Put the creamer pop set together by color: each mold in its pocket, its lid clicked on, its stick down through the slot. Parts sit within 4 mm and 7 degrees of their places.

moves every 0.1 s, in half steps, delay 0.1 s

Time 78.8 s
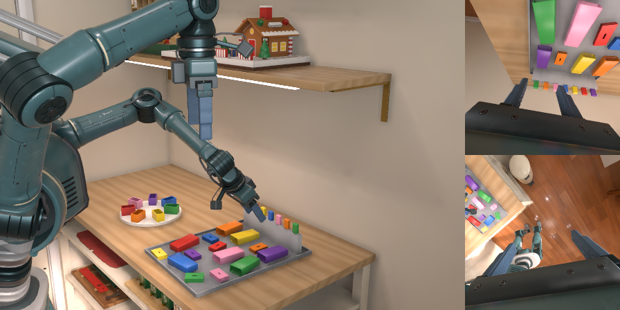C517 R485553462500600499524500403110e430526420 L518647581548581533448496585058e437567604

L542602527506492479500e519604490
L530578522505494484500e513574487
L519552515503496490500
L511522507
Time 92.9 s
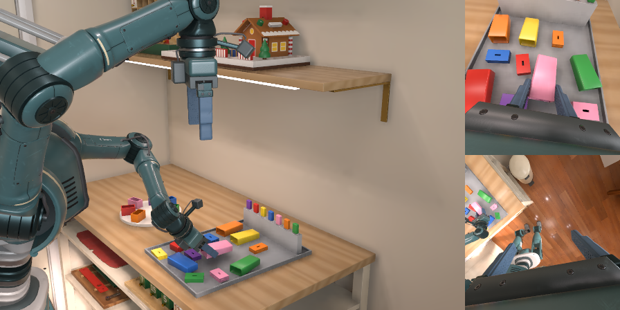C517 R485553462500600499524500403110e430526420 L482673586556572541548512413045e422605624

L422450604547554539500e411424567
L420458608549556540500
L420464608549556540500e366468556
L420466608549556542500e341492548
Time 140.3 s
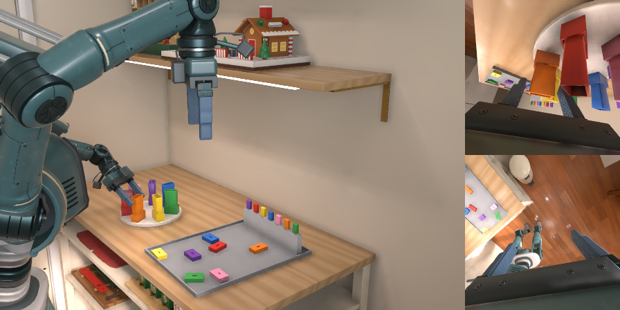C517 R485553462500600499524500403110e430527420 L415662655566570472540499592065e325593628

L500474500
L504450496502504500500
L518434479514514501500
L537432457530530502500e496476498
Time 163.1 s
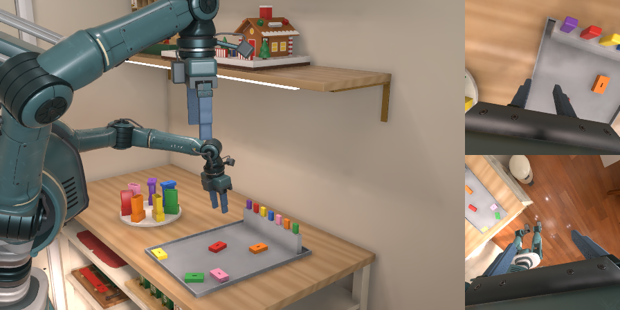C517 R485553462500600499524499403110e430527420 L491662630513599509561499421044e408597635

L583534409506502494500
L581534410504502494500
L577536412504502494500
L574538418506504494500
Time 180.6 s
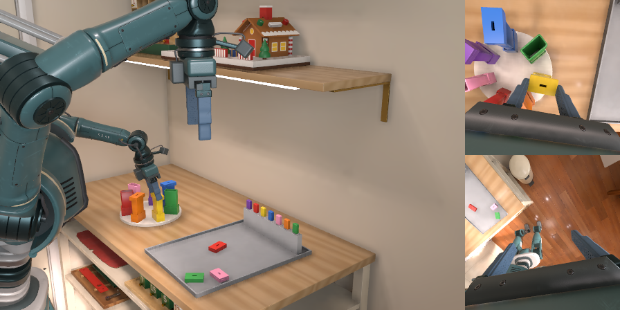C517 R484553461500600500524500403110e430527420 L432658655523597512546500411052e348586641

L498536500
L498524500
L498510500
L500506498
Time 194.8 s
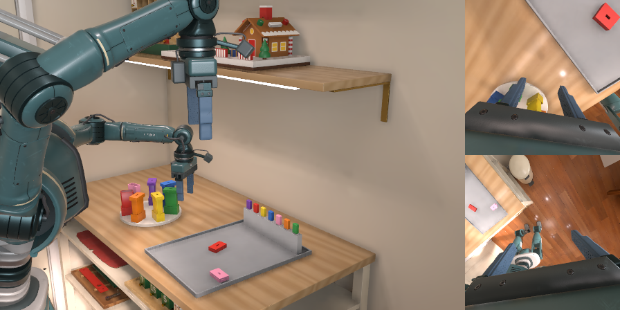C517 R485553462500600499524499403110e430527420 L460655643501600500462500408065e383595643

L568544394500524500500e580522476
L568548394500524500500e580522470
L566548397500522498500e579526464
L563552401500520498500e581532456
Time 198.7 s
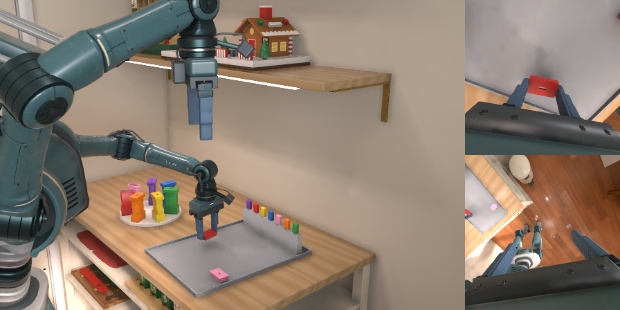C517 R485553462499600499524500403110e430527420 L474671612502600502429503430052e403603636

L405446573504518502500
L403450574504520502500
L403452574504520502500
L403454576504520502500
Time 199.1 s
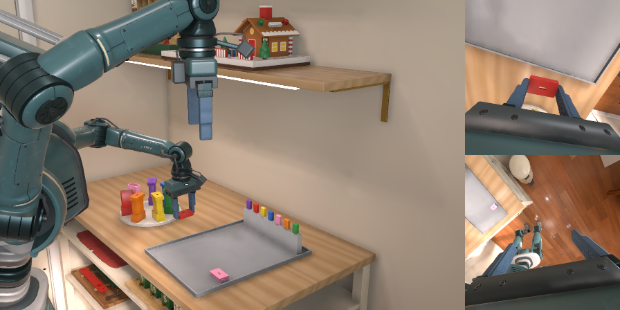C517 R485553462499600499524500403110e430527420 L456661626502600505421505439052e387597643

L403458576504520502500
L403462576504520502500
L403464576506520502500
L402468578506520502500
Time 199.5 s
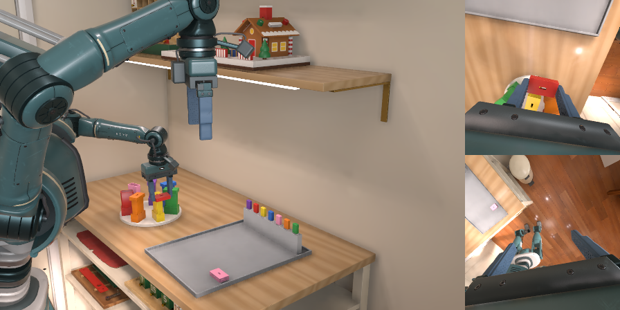C517 R485553462499600499524500403110e430527420 L436652642503600508413506451052e363590644

L400472578504520502500
L400478580504522502500e405480467
L402492578506522502500
L407514573506520502500
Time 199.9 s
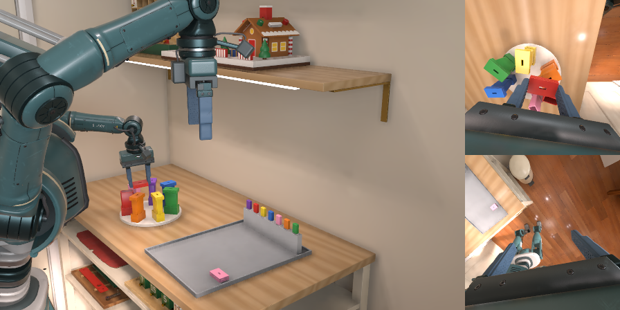C517 R485553462500600499524500403110e430527420 L413647660504599511406508467052e338584637

L426528556504516502500
L456536533
L483530513
L496516504
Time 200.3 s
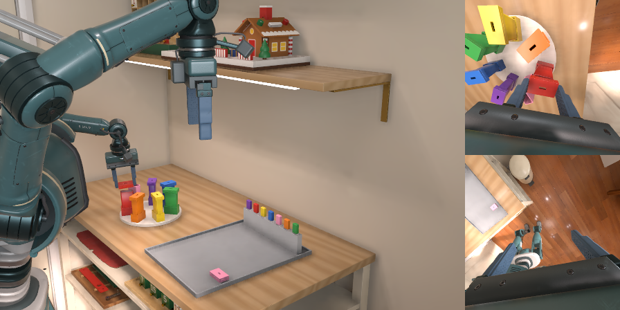C517 R485553462500600499524500403110e430527420 L402654668504599513404508474052e332582633

hold
hold
L502500498500502500500
hold
L500504500
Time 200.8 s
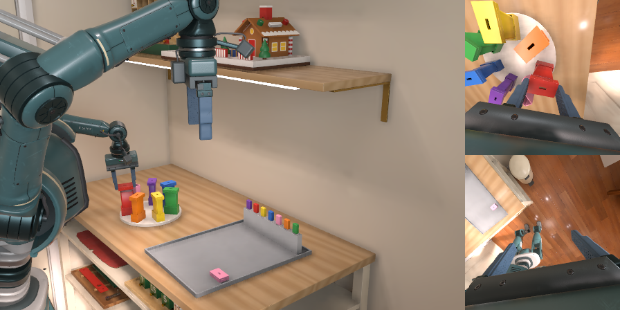C517 R485553462500600499524500403110e430527420 L402654668504599513404507475052e332582633

L500510500
L500514500
L502512500
L500508502
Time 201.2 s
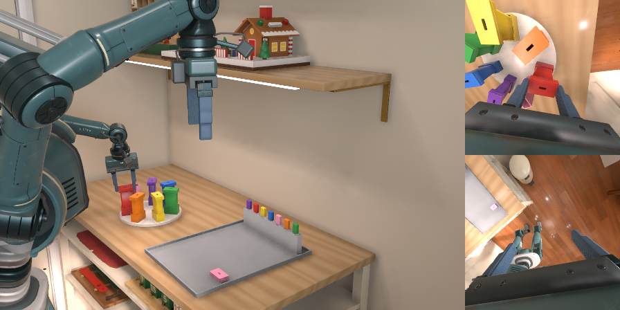C517 R485553462500600499524500403110e430527420 L402657668504599513403507475052e333582634

hold
L502500504
L504500506
L504500506498500502500
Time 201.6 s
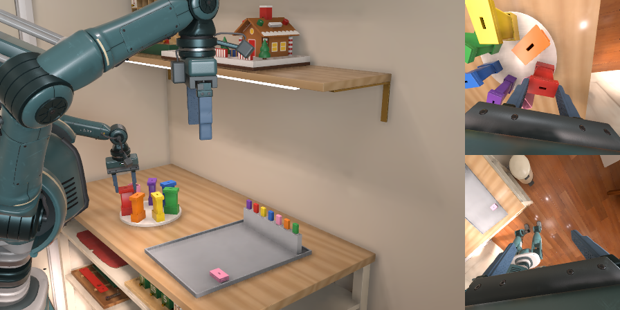C517 R485553462500600499524500403110e430527420 L403657669504599513404507475052e334582634

L502502504494500502500
L500504500488500503500
L500506498484500503500
L500512498484500503500
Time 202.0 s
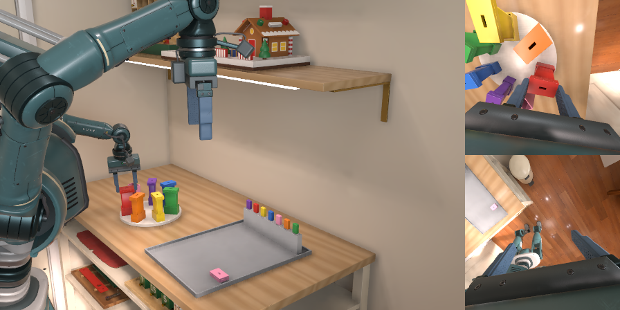C517 R485553462500600499524500403110e430527420 L403658669502600507403504475052e335582635

L498518498488500503500
L498524498
L498534500
L498538500
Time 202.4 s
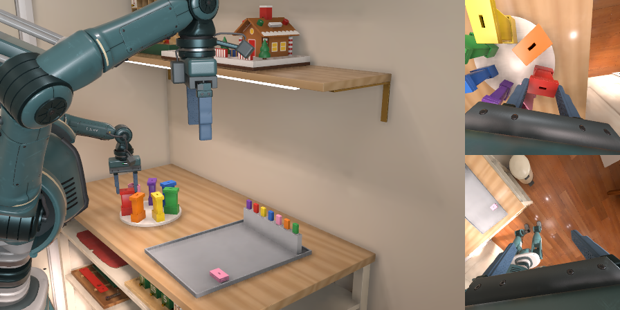C517 R484553461500600500524500403110e430527420 L403659669501600501403502474052e338583637

L496538500
L496530500
L496514500
L498508500e498510500
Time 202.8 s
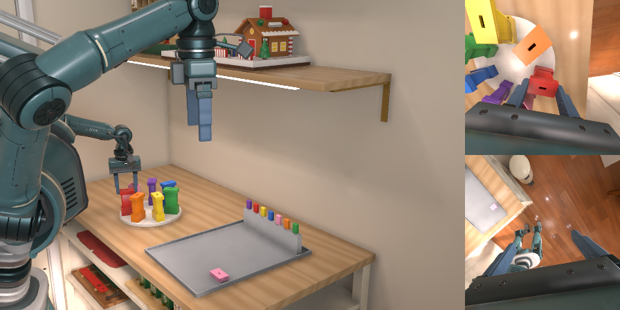C517 R485553461500600500524500403110e430527420 L403659669502600501403502474052e338583637

L498506500498500502500e496508498
Le500500500
hold
hold
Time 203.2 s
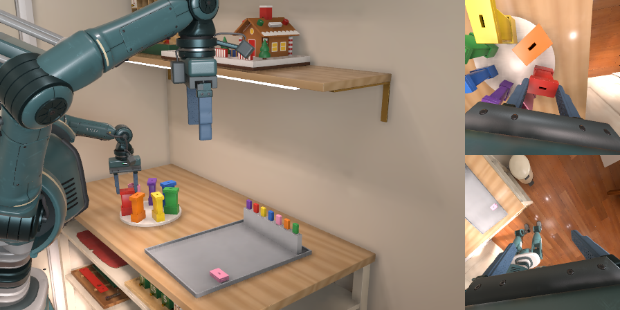C517 R485553462500600499524500403110e430527420 L403659669501600500403501474052e338584636

L500500500500500500500
hold
hold
hold
L500502500500500500513
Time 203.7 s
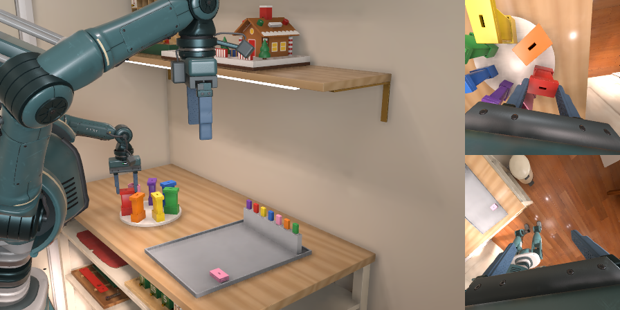C517 R485553462500600499524500403110e430527420 L403659669501600500403501474052e338584636

hold
hold
hold
L500492500
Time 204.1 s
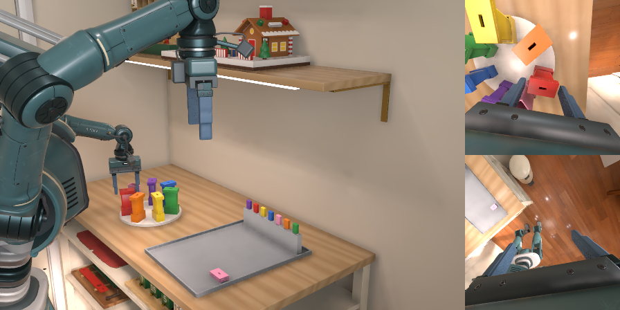C517 R485553462500600499524500403110e430527420 L403660669501600500403501474065e338584636

L500470498
L511456483
L540460447500496502500
L570474414500492502500
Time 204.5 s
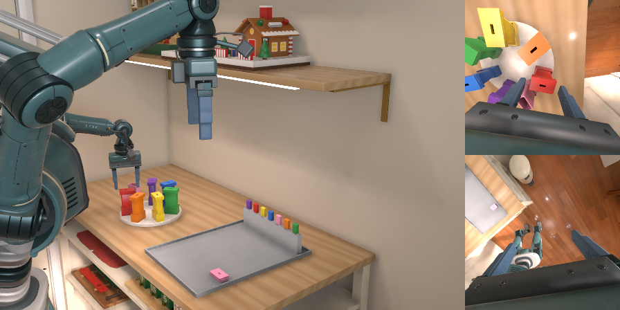C517 R485553462500600499524499403110e430527420 L404653666501600500403501474065e337583636

L582492397500490500500
L582506395500490500500
L582514395498490500500
L584518397498490500500
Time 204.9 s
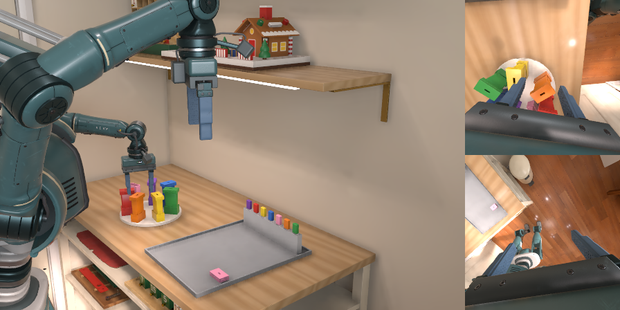C517 R485553462500600499524499403110e430527420 L421652645500600500405500467065e345585640

L584522395500490500500
L582524395500490500500
L580522396500490498500
L580522398500490498500e612528499
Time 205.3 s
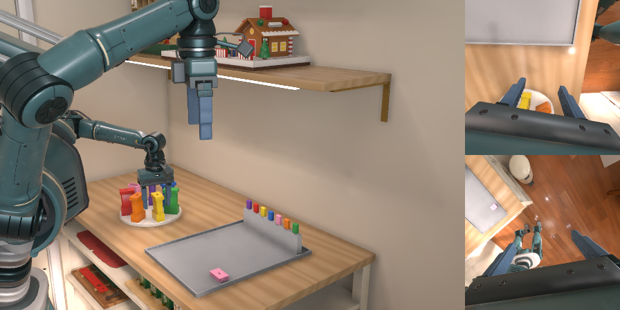C517 R485553462500600499524499403110e430527420 L439656624500600500408500461065e364591644

L580524398500492498500e616522491
L583526399500492500500e623526479
L580528398498490500500
L578530396498490498500
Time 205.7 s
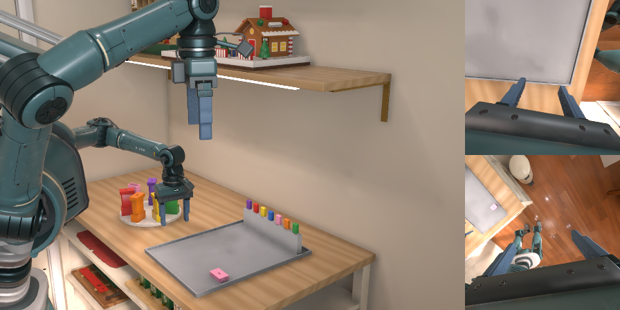C517 R485553462500600499524499403110e430527420 L456661602500600500411500455065e389597642

L578530398500492498500
L578530398500492500500
L578532398500492500500
L577534400500492498500
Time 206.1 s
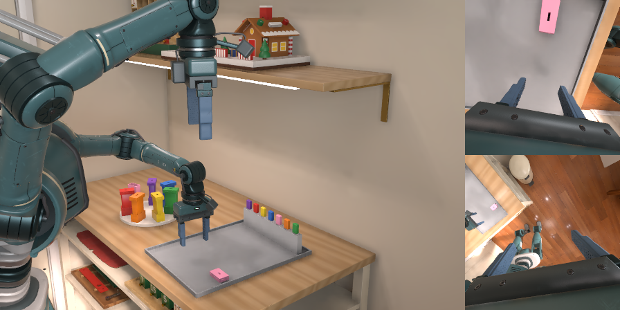C517 R485553462500600499524499403110e430527420 L472667581500600500414500449065e413604631

L575534404500492498500
L566534417500492498500
L546530440
L527520466500498498500
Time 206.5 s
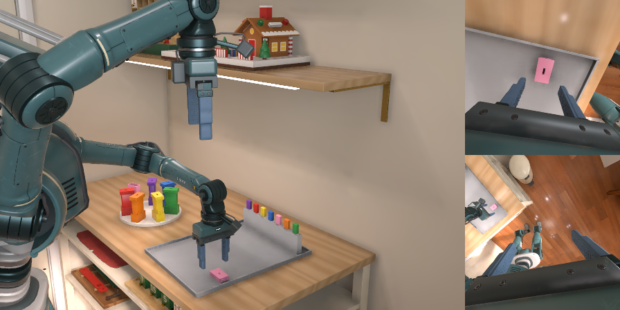C517 R485553462500600499524499403110e430527420 L487675562500600500417500444065e430610614

L511510487
hold
L500500502
hold
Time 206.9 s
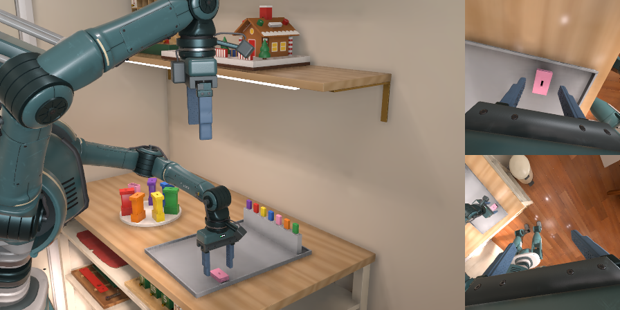C517 R485553462500600499524499403110e430527420 L489677559501600500417501444065e433612609

L502502500500500500479
L500514500
L500522500
L500524500
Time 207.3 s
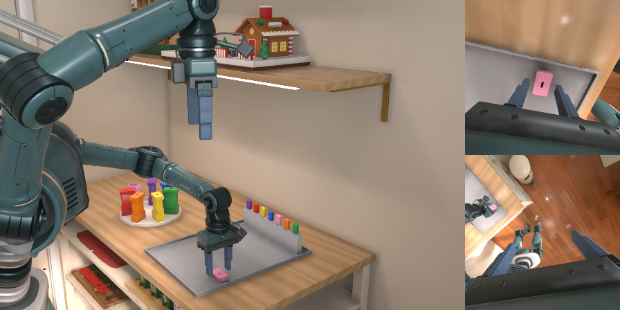C517 R485553462500600499524500403110e430527420 L489679559501600500417501444044e433613608

L500518500
hold
hold
L500500500
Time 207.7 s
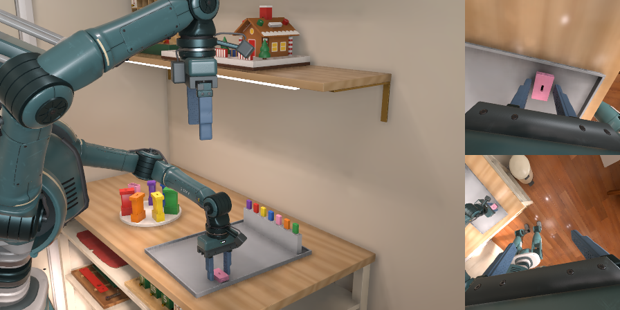C517 R485553462500600499524500403110e430527420 L489681559501600500417501444044e433614608

hold
L500500500500500500460
L500500500500500500460
L500500500500500500460
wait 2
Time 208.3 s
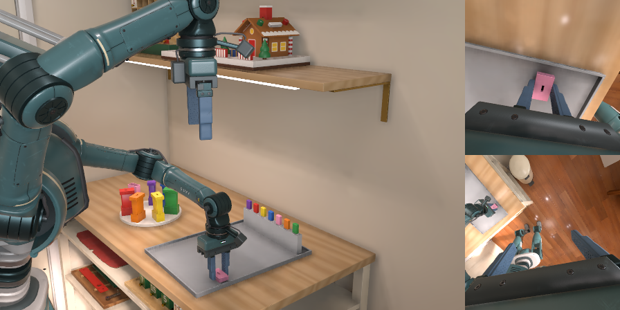C517 R485553462500600499524500403110e430527420 L489681559501600500417501444031e433614608

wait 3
L498492504
L493474513500498500500
L480458532500496500500
L459448563502494500500
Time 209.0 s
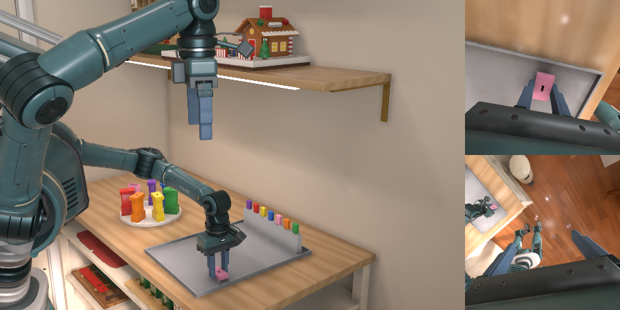C517 R485553462500600499524500403110e430527420 L489679560501600500417501444031e433613609

L443448589502494500500
L436452601502492500500
L432460604504492502500
L432464606504492502500
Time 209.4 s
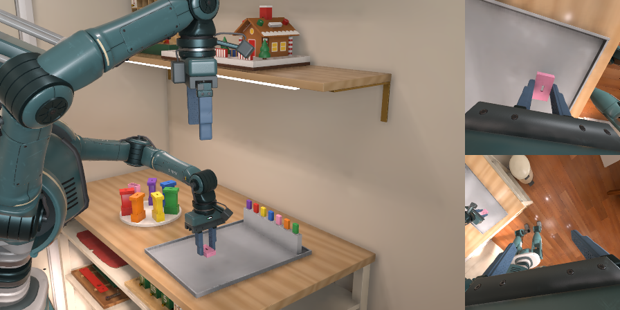C517 R485553462500600499524500403110e430527420 L476668579502600502421503439031e416605629

L430468606504492502500e407464563
L430470606504492500500
L430472606504492500500
L430474606502492502500
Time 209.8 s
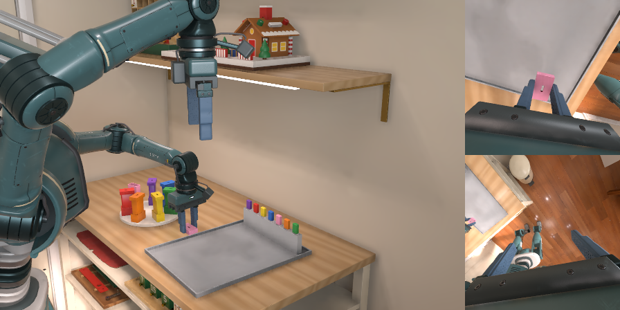C517 R485553462499600499524500403110e430527420 L461661601502600505424505435031e395598641

L430476606502492502500
L432478606504492500500
L432480606504492500500
L430480608504492500500
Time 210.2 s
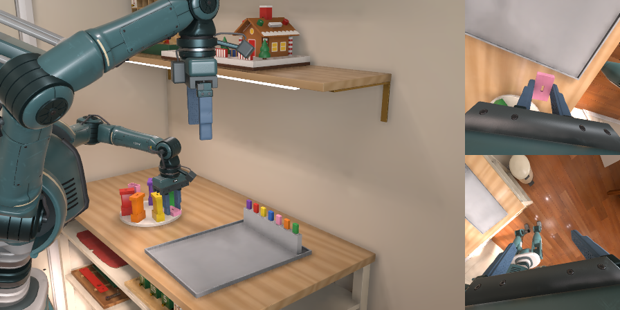C517 R485553462499600499524500403110e430527420 L447656623502600507428506431031e373593644

L430482608504492500500
L430484608504492500500
L430486608504492498500
L430488608504492498500
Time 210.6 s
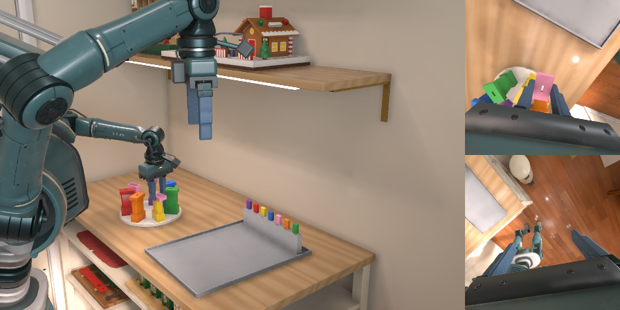C517 R485553462500600499524500403110e430527420 L434653643502600509432508427031e359589643

L430490606504492500500
L430492606504492500500
L430496606504492500500e459496487
L432504604504492498500
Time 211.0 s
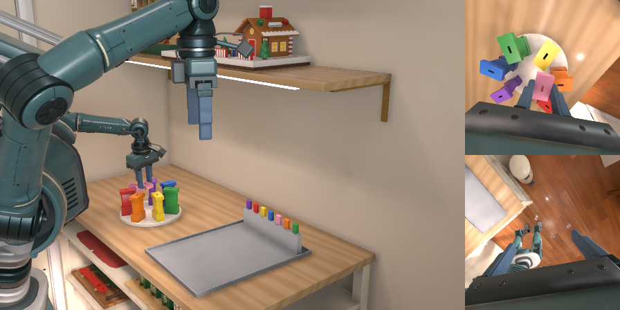C517 R485553462500600499524500403110e430527420 L417650668503599511437511423031e344585639

L443512589504494498500
L459520561504496500500
L480520532
L493512513
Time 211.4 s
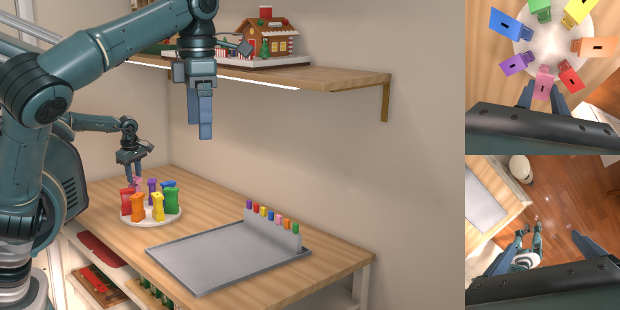C517 R485553462500600499524499403110e430527420 L407653684503599514440513421031e342585638

hold
hold
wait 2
L502500498
hold
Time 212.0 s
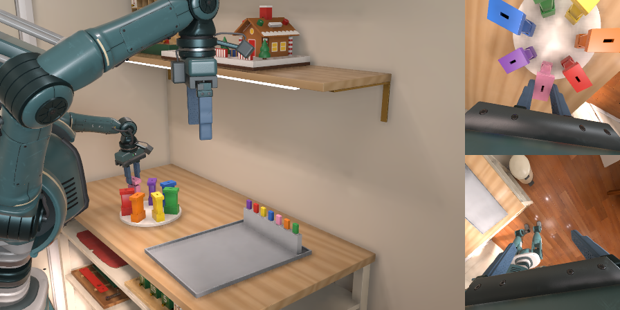C517 R485553462500600499524500403110e430527420 L406654685503599514440513421031e342585638

hold
hold
L500506500500498500500
L500514500
L500514500498498500500
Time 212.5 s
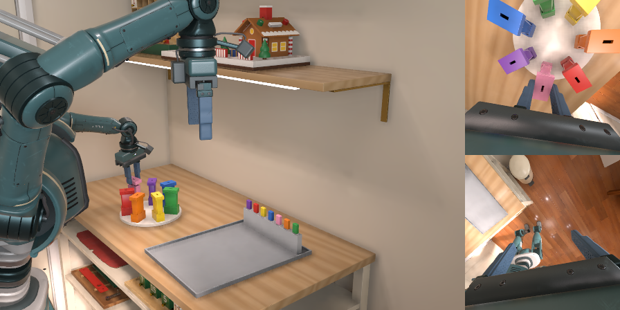C517 R485553462500600499524500403110e430527420 L406655685503599514441513420031e342585639

L500510500
hold
L500502502
L498500506
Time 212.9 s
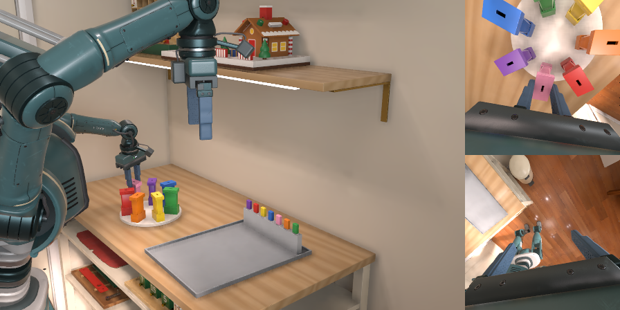C517 R485553462500600499524499403110e430527420 L406657685503599513441512420031e343585639

L499500508
L498502506498500500500
L500504502492500501500
L500506498486500503500
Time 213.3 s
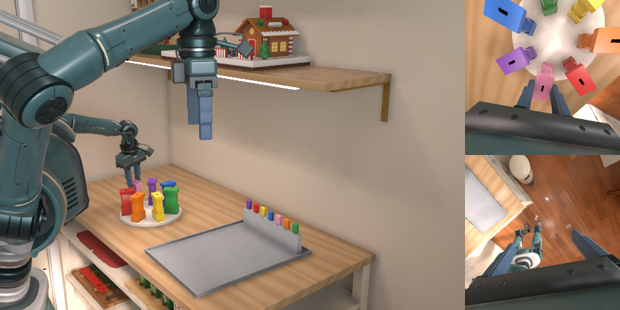C517 R485553462500600499524500403110e430527420 L406657686503599513441512420031e344585639

L500508498482500503500
L502514498484500501500
L500522498490500501500
L500528498
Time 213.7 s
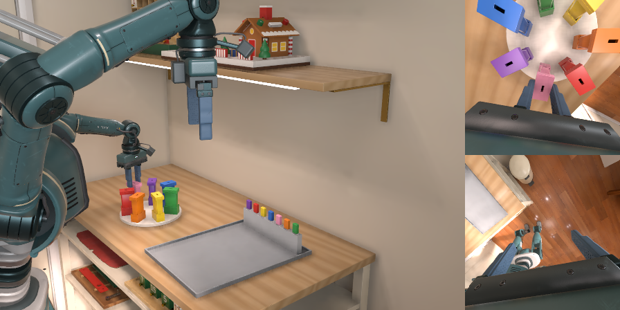C517 R485553462500600499524500403110e430527420 L406659686502600501441502419031e348587641

L498540498
L500540498
L500538500
L500524500
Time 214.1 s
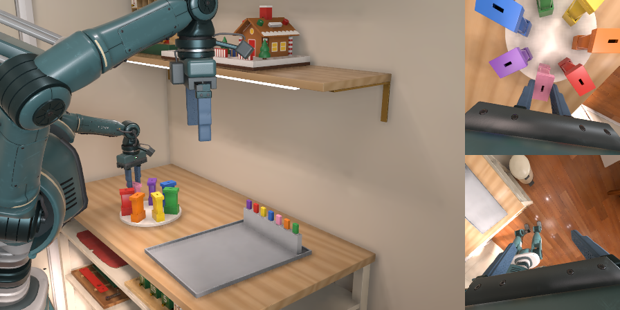C517 R484553460500600500524500403110e430527420 L406659686502600501441502419031e349587641

L500510498
L500508498
hold
L500508498
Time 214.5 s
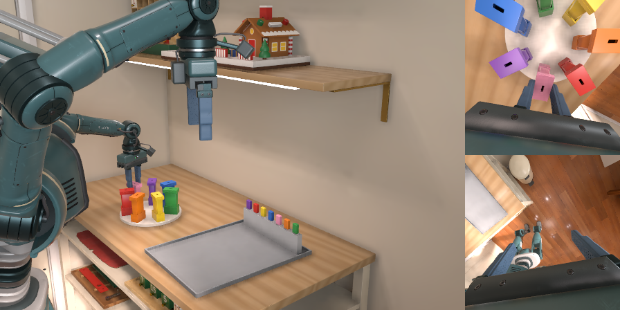C517 R485553462500600499524500403110e430527420 L406659686501600500441501419031e348587641

hold
L500502502500500500500
hold
hold
